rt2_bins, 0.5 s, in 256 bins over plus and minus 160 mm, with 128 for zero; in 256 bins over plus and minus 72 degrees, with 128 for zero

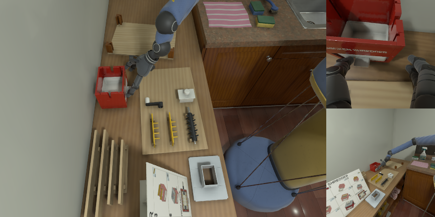R 884 -382 53, 61 -3 -79, -4 -100 1, 146, tips 0 -85 177, 15 84 178, -15 83 178. Base. Camera 802 262 843, -8 -50 -86, -99 12 2

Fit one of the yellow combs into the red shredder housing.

0 107 132 141 128 128 128 11 128 128 128 128 128 128 128 128 128 128 128 128
